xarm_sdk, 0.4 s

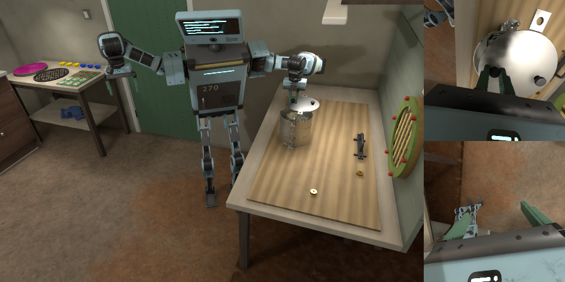R 379 -484 428, 0 0 -100, 0 -100 0, 110. L 366 359 249, 0 1 -100, 49 87 1, 21. Base. Camera 1635 -206 973, -81 7 -58, 14 99 -7
right.set_servo_cartesian([378.8, -484.5, 427.8, -180.0, 0.0, 0.0])
right.set_gripper_position(850)
left.set_servo_cartesian([365.6, 359.1, 248.7, 179.3, -0.1, 150.7])
left.set_gripper_position(161)
base.move(0.0, 0.0, 0.0)

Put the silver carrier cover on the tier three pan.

right.set_servo_cartesian([378.7, -484.6, 427.8, -180.0, -0.1, 0.0])
left.set_servo_cartesian([364.0, 351.1, 246.1, 179.1, -0.1, 150.7])
left.set_gripper_position(2)
